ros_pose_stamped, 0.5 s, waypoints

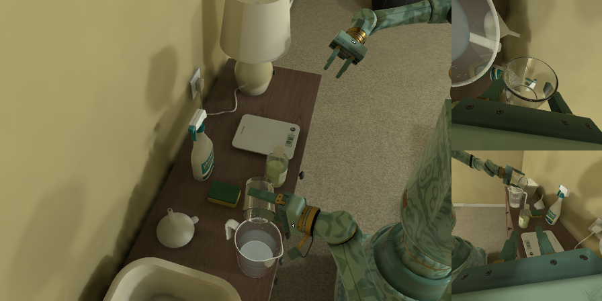R 436 -301 260, 32 89 -32, 91 -18 38, 36. L 551 220 226, 96 -20 -19, 21 4 98, 76. Camera 469 672 998, 21 -59 -78, -95 -31 -2
right_pose: {position: {x: 0.4364, y: -0.3011, z: 0.2598}, orientation: {x: -0.555, y: -0.595, z: -0.533, w: 0.231}}
right_gripper: {position: 0.0362}
left_pose: {position: {x: 0.5512, y: 0.2205, z: 0.2260}, orientation: {x: 0.580, y: 0.510, z: 0.380, w: 0.508}}
left_gripper: {position: 0.0763}

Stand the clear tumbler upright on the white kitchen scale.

right_pose: {position: {x: 0.4362, y: -0.3012, z: 0.2601}, orientation: {x: -0.554, y: -0.595, z: -0.534, w: 0.231}}
left_pose: {position: {x: 0.5628, y: 0.1633, z: 0.2370}, orientation: {x: 0.722, y: 0.345, z: 0.472, w: 0.370}}
left_gripper: {position: 0.0664}
